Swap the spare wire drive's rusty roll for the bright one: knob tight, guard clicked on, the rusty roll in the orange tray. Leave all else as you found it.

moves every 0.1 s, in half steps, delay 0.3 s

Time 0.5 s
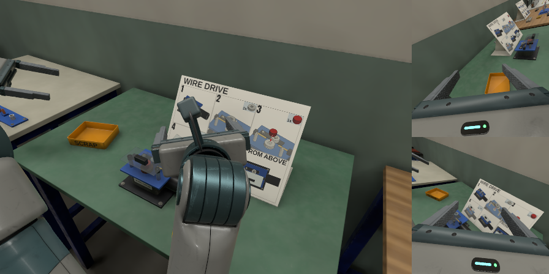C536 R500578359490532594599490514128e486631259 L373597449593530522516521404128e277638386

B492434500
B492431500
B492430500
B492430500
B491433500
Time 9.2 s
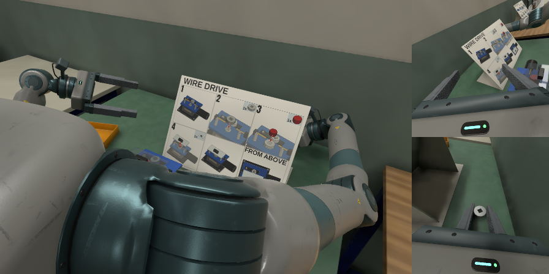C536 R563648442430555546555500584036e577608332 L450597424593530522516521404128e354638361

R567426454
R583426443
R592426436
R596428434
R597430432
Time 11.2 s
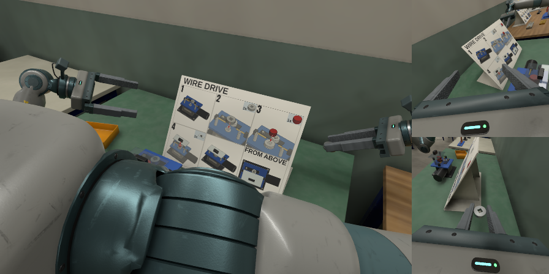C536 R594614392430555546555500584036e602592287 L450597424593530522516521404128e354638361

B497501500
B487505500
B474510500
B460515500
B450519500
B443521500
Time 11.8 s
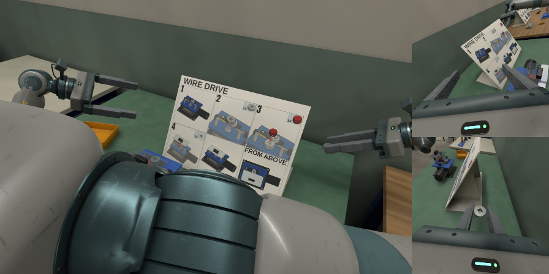C536 R592615390429555545555501584036e601592285 L449598422593531522516521404128e353638359

R497498498 B441522500
B442522501
B447520501
B455517500
B467512500
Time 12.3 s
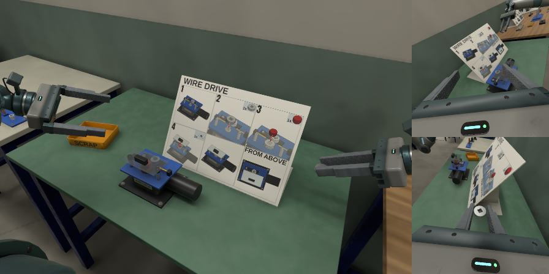C536 R577614364430555546555500584036e587592262 L433597397593530522516522404128e338638337

B481507500
hold
hold
hold
hold
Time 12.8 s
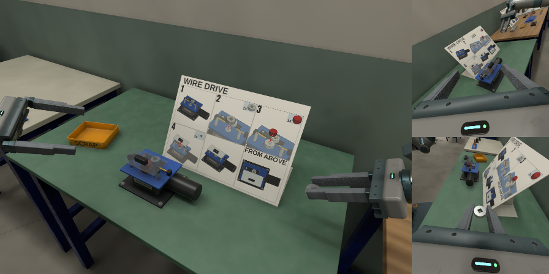C536 R566614348430555546555500584036e575592244 L422597380593530523517522404128e327638318

hold
hold
hold
hold
hold
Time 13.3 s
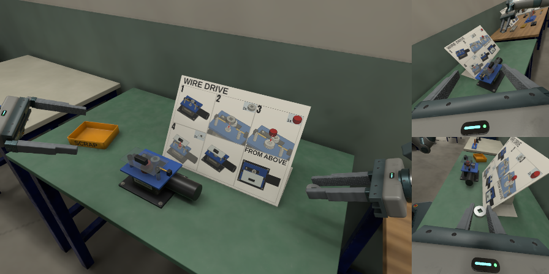C536 R567614349430555546555500584036e576592244 L423597381593530522516522404128e327638318

hold
hold
R480502498
R462508498500498500500
R432518496500494500500
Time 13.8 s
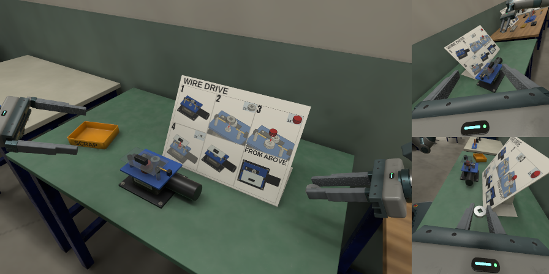C536 R567614349430555546555500584036e575592244 L423597381593530522516521404128e327638318

R409522496500492500500
R385530496500492500500
R371534497502492501500
R362536496502490501500
R360536495502490501500
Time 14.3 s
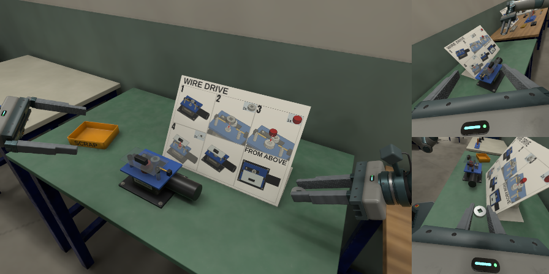C536 R556617349429555544552500585036e575594242 L423597381593530522516521404128e327638318

R360536495500490500500
R360538495500490500500
R360538495500488500500
R362538496502488501500
R362536496502490501500
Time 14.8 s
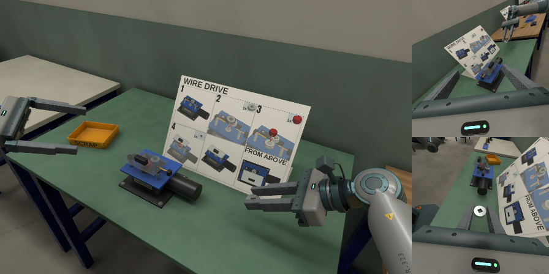C536 R529625349426555539547500588036e572601239 L423597381593530522516521404128e327638318

R365540496502490501500e461560530
R378548497
R399556497500494500500
R429562497500496500500
R455562497
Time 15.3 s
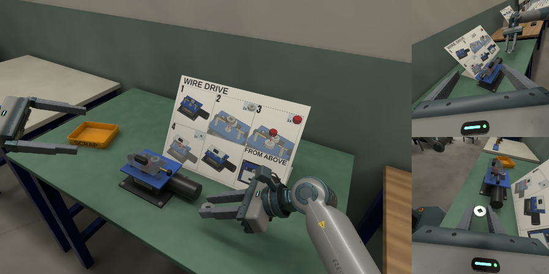C536 R501634349423555534540500592036e566611243 L423597381593530522516521404128e327638318

R479554497
R492540498500500500516
R497522498
hold
hold
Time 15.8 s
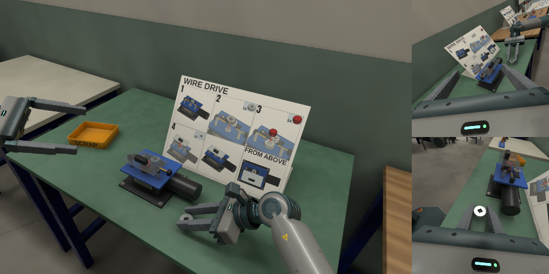C536 R489646349422555532538500593037e559620245 L423597381593530522516521404128e327638318

hold
hold
R498480499
R498458499
R493424503
R487400511500500500540
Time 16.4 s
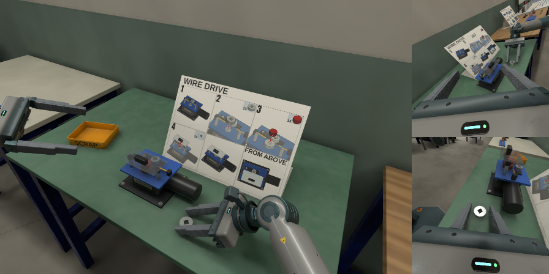C536 R489648349422555532538500593052e559622245 L423597381593530522516521404128e327638318

R467384527501504498540
R451384543499508497540
R430396563498510496536
R417408576498512496500
R407420584498510496500
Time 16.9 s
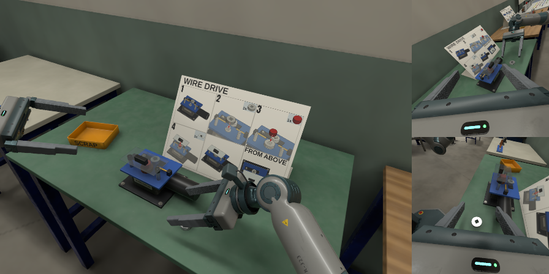C536 R487632352423555533539500592092e561617249 L423597381593530523516521404128e327638318

R407428584499512495500e439496636
R413436578499510495500
R421444569499510495500
R435456557499508497500
R450464545501508498500
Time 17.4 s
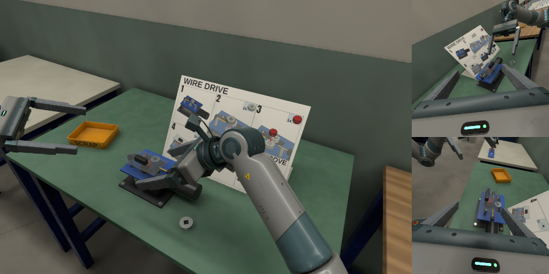C536 R470615368428558537546500589128e556614273 L423597381593530523516521404128e327638318

R469478528
hold
hold
R499498497500500500500
hold
